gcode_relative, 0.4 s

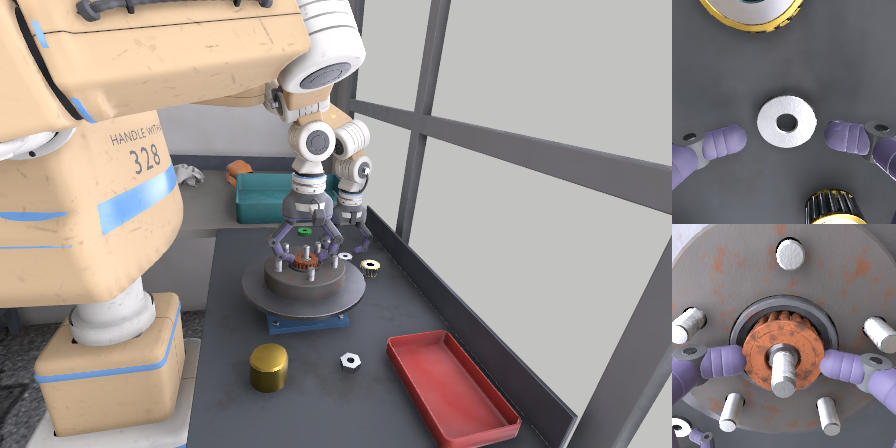R 341 5 102, 0 0 -100, -100 -2 0, 41, tips 0 -30 130, 0 28 130. L 482 194 10, 0 0 -100, 100 6 0, 45, tips 0 32 131, 0 -30 131. Base. Camera 233 -570 427, 25 89 -38, 97 -24 8

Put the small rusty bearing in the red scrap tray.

T1 G91 G1 X0.0 Y-0.1 Z3.3 A0.0 B0.0 C0.0 S25.6
T1 M100 (thumb) 0.0 3.1 -1.5
T1 M100 (index) 0.0 -2.9 -0.9
T2 G91 G1 X-15.1 Y-12.2 Z72.6 A0.0 B0.0 C-1.4 S48.3
T2 M100 (thumb) 0.0 -1.1 -0.4
T2 M100 (index) 0.0 1.2 0.1
